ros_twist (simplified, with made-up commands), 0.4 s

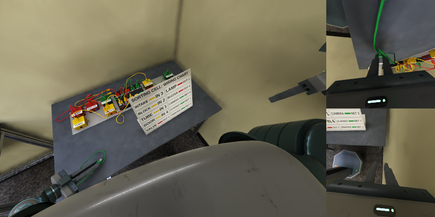R 226 -583 1147, 25 2 -97, 8 -100 0, 28. L 291 321 834, 47 -65 -60, 81 58 0, 13. Base. Head -19 58. Camera 114 -24 1525, 50 -17 -85, -33 -95 0

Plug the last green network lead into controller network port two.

right_twist: {linear: {x: 0.000, y: 0.001, z: 0.001}, angular: {x: 0.00, y: 0.00, z: 0.00}}
right_gripper: {position: 0.028}
left_twist: {linear: {x: 0.014, y: -0.007, z: 0.091}, angular: {x: 0.23, y: 0.12, z: -0.62}}
left_gripper: {position: 0.007}
cmd_vel: {linear: {x: 0.000, y: 0.000}, angular: {z: 0.000}}
head: {pan: 0.00, tilt: 0.00}
